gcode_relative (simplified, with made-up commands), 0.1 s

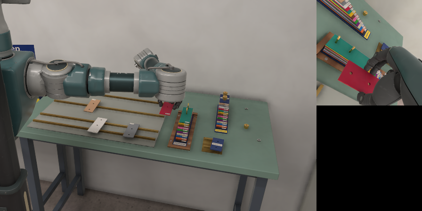R 373 -518 102, -2 0 -100, -19 -98 0, 43, tips 15 17 125, 24 74 126, 6 74 126, -10 40 63, -21 39 57. Base. Camera -862 -474 768, 88 0 -48, 2 -100 4

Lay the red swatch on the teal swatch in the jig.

G91 G1 X6.7 Y-7.9 Z-1.0 A0.0 B0.0 C0.0 S27.6
